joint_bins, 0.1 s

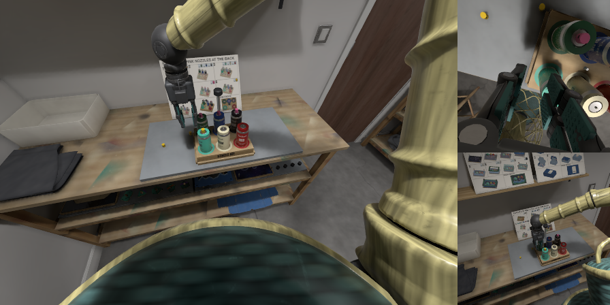R joints 142 8 54 107 -41 -60 58, 593 129 1028, 1 0 -100, 18 -98 0, 32. Torso joints 534. Camera 127 -3 1379, 65 -2 -76, -4 -100 0

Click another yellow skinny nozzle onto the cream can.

123 119 129 119 129 128 129 74 128
